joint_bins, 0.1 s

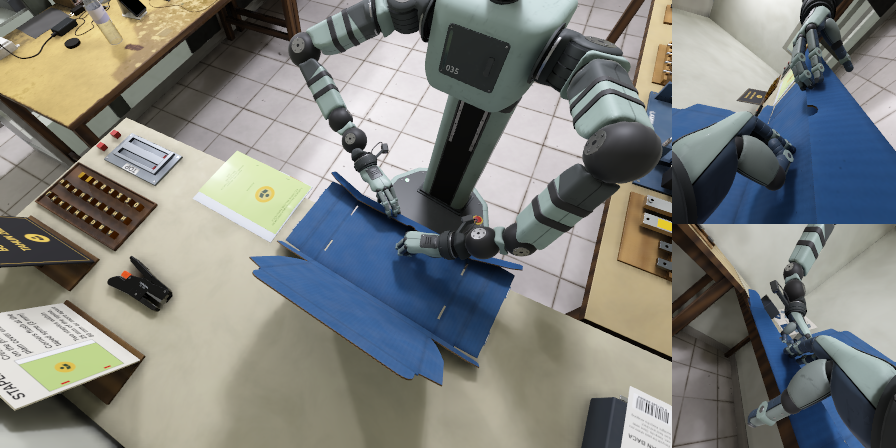R joints 61 52 77 117 -6 7 -122, 408 -9 807, 25 49 -84, 34 77 55, 81, tips 12 -10 103, 18 89 104, 5 92 105, -11 91 102. L joints 110 24 7 100 -43 -1 -82, 494 102 811, 17 -32 -93, -40 84 -36, 0, tips 18 -37 68, 14 -43 105, 5 -36 63, -9 -34 56. Torso joints 689. Base. Camera 847 232 1606, -34 -35 -87, -63 77 -6

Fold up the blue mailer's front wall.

116 130 127 131 107 122 116 255 128 128 128 128 128 128 128 128 128 128 127 127 128 128 128 128 128 128 128 0 128 128 128 128 128 128 128 128 128 128 128 128 128 128 128 128
